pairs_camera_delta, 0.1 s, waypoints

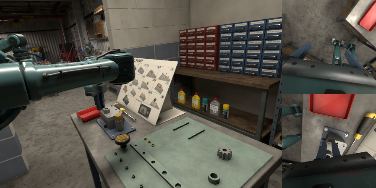R -194 61 788, 10 94 33, 46 -34 82, 17. L -566 -57 842, 10 94 32, 81 11 -57, 110. Base. Camera 376, -10 -94 -33

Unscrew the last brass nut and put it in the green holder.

R: position x=+0 y=+0 z=-1 rotation rx=+0.0 ry=-0.4 rz=-0.2 grip=-17 | L: position x=+0 y=+0 z=+0 | base forward=+0 left=+0 turn_left=+0.0
